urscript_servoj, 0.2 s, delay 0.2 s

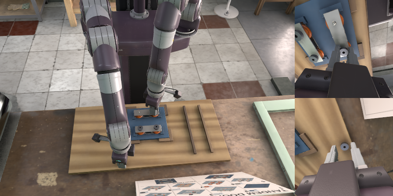R joints -9 63 16 58 1 44 -71, 570 -109 49, -1 1 -100, 98 -19 -1, 36. L joints -28 29 40 99 -1 12 -88, 355 35 61, 0 0 -100, -89 46 0, 21. Torso joints 774. Base. Camera 938 -75 899, -61 8 -79, 10 100 3
servoj([-0.1530, 1.0951, 0.2820, 1.0051, 0.0129, 0.7614, -1.2327]) # right
rq_move(159) # right
servoj([-0.4863, 0.5023, 0.6924, 1.7261, -0.0240, 0.2156, -1.5371]) # left
rq_move(199) # left
set_torso([0.774])
set_base([0.000, 0.000, 0.0000])

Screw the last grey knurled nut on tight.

servoj([-0.1507, 1.1248, 0.2797, 0.9848, 0.0131, 0.7545, -1.2351]) # right
servoj([-0.4848, 0.5045, 0.6902, 1.7237, -0.0151, 0.2206, -1.5564]) # left
rq_move(172) # left
set_base([0.000, 0.000, 0.0001])
